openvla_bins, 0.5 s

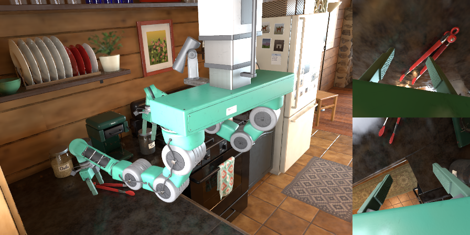R -159 101 1403, -10 98 19, -54 -21 81, 104. L -407 366 1281, 29 90 33, 6 -36 93, 80. Base. Camera 816, -8 -93 -36

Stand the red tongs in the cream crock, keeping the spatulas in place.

128 128 128 128 128 128 255 128 128 128 128 128 128 197 125 186 95
